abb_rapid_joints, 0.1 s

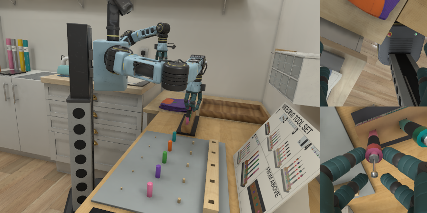R joints 82 53 -80 113 87 -95 15, 435 -187 145, 0 0 -100, 70 71 0, 16, tips 18 -16 132, 19 17 131, -19 17 131, -19 -15 131. L joints 134 70 -106 121 -64 104 -38, 364 268 299, 0 0 -100, 0 -100 0, 112, tips 19 66 131, 19 -66 131, -19 -66 131, -19 66 131. Torso joints 622. Base. Camera 39 -1192 466, 22 93 -29, 98 -21 6
T_ROB_R: MoveAbsJ [82.1,52.5,-79.8,113.3,87.2,-95.3,14.9], vmax, fine, tool0;
T_ROB_R: g_MoveTo 16.1;
T_ROB_R: Set_thumb [18.3,-15.6,131.7];
T_ROB_R: Set_index [18.6,16.7,131.3];
T_ROB_R: Set_middle [-18.6,16.6,130.8];
T_ROB_R: Set_ring [-18.6,-15.1,131.3];
T_ROB_L: MoveAbsJ [133.5,69.9,-106.2,121.4,-64.4,103.6,-37.5], vmax, fine, tool0;
T_ROB_L: g_MoveTo 111.7;
T_ROB_L: Set_thumb [18.6,66.1,131.0];
T_ROB_L: Set_index [18.6,-66.1,131.0];
T_ROB_L: Set_middle [-18.6,-66.1,131.0];
T_ROB_L: Set_ring [-18.6,66.1,131.0];
Set_torso [622.0];
Set_base [0.0,0.0,0.0];

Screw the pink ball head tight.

T_ROB_R: MoveAbsJ [81.8,52.9,-79.6,113.7,87.1,-95.4,21.3], vmax, fine, tool0;
T_ROB_R: g_MoveTo 0.0;
T_ROB_R: Set_thumb [18.3,-10.2,129.1];
T_ROB_R: Set_index [18.6,8.3,128.3];
T_ROB_R: Set_middle [-18.6,9.7,128.8];
T_ROB_R: Set_ring [-18.6,-8.2,128.2];
Set_base [0.0,0.1,0.0];
